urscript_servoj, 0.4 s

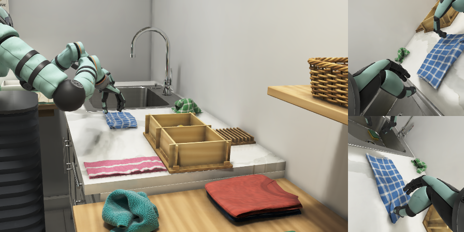R joints 45 35 -56 115 53 -93 81, 431 -46 66, 2 0 -100, 93 38 2, 44, tips 12 11 104, 18 68 105, 4 68 106. L joints 17 27 -19 126 51 -100 51, 436 159 103, 15 -5 -99, -94 30 -15, 25, tips 13 -20 104, 18 -58 105, 3 -58 105. Torso joints 361. Base. Camera 167 -1450 443, 33 90 -27, 94 -34 3
servoj([0.7777, 0.6120, -0.9841, 2.0055, 0.9306, -1.6295, 1.4220]) # right
rq_move(115) # right
set_thumb([0.012, 0.011, 0.104]) # right
set_index([0.018, 0.068, 0.105]) # right
set_middle([0.004, 0.068, 0.106]) # right
servoj([0.2918, 0.4733, -0.3264, 2.2011, 0.8845, -1.7381, 0.8983]) # left
rq_move(177) # left
set_thumb([0.013, -0.020, 0.104]) # left
set_index([0.018, -0.058, 0.105]) # left
set_middle([0.003, -0.058, 0.105]) # left
set_torso([0.361])
set_base([0.000, 0.000, 0.0000])

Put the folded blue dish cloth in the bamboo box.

servoj([0.8363, 0.6417, -0.9963, 1.9324, 1.0392, -1.4110, 1.0880]) # right
set_thumb([0.013, 0.011, 0.104]) # right
servoj([0.2814, 0.5602, -0.2506, 2.2242, 0.9965, -1.6461, 0.7779]) # left
rq_move(175) # left
set_base([0.000, 0.000, 0.0001])
